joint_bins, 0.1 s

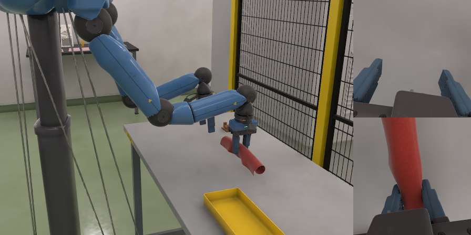R joints -10 28 75 6 -104 -93, 589 -106 94, -2 10 -99, 97 24 0, 32. L joints -13 11 104 -2 -110 23, 502 127 110, 10 2 -100, 19 -98 0, 94. Torso joints 797. Base. Camera 208 -1441 687, 10 94 -32, 99 -10 -1

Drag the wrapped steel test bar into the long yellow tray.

136 125 133 127 125 122 61 128 128 128 128 128 128 254 128 128 128 128
